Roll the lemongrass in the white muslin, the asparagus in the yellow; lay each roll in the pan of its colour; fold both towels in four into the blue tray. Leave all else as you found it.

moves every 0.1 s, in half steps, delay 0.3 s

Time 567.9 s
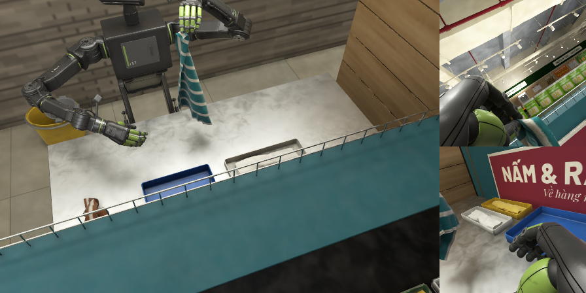C550 R407779508562564546568486428062t515508625i521585625m503585625r487586621l473588609e300759547 L461683537491553416506585553000t513455621i520445626m504450623r488452622l472450609e516733615

L499496506
hold
hold
R499498502
hold
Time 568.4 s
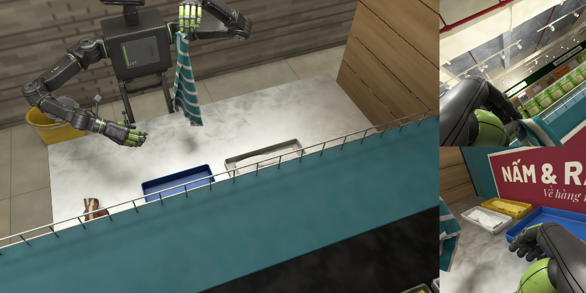C550 R407779508562564546568486428062t515508625i521585625m503585625r487586621l473588609e300759547 L461683538491553416506585552000t513455621i520445626m504450623r488452622l472450609e516733616

hold
hold
hold
hold
hold
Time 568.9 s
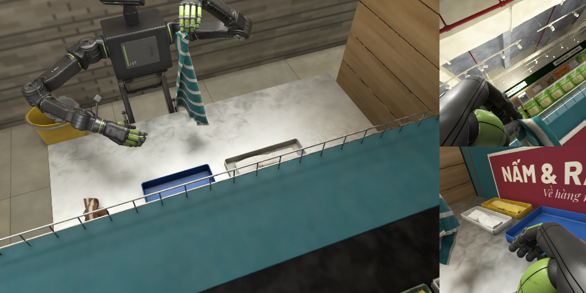C550 R407779508562564546568486428062t515508625i521585625m503585625r487586621l473588609e299759547 L461683538491553416506585552000t513455621i520445626m504450623r488452622l472450609e516733615

hold
hold
hold
hold
hold
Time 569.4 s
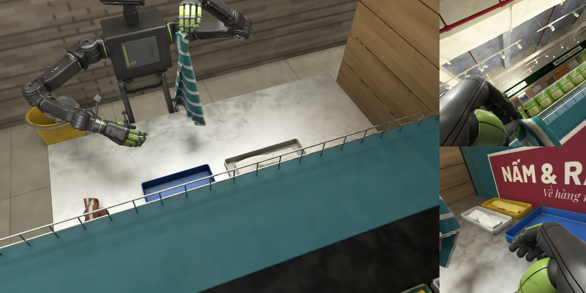C550 R407779508562564546568486428062t515508625i521585625m503585625r487586621l473588609e299759547 L461683538491553416506585552000t513455621i520445626m504450623r488452622l472450609e516733615

hold
hold
hold
hold
hold
